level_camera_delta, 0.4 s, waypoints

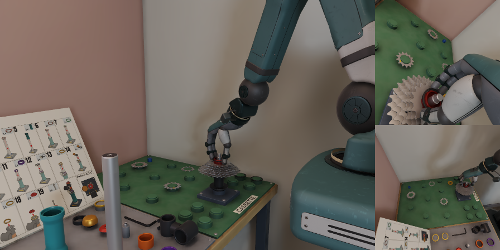R 90 281 872, -1 100 1, -55 -2 83, 36, tips 15 21 125, 21 71 125, 4 71 125. Base. Camera 405, 0 20 98, 100 1 0

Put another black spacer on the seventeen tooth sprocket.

R500503500500500500485t500503500i500498500m500499500 B500500500
